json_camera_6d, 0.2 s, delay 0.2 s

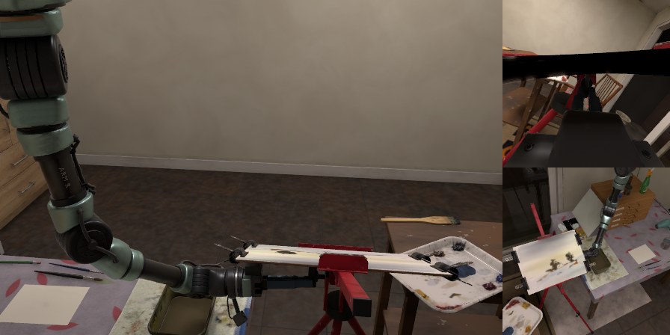R 122 249 944, 99 -4 -12, -11 6 -99, 8. Camera 1545, -1 -90 -43
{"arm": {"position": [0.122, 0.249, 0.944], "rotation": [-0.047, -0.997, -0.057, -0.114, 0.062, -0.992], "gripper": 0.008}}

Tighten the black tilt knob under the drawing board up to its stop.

{"arm": {"position": [0.122, 0.248, 0.948], "rotation": [-0.081, -0.933, -0.351, -0.122, 0.358, -0.926], "gripper": 0.000}}
